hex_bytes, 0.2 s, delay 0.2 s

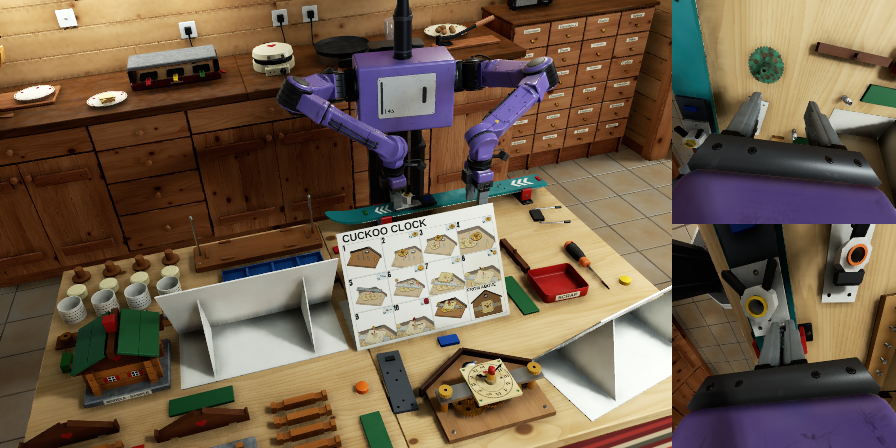R 132 999 1545, 7 99 8, 24 6 -97, 8. L 362 937 1436, 0 100 0, 25 0 -97, 61. Base. Camera 1078, -4 57 82, 100 6 0

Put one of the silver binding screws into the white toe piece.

7F77FA7FA800800800C2480080080080080080058C800800800
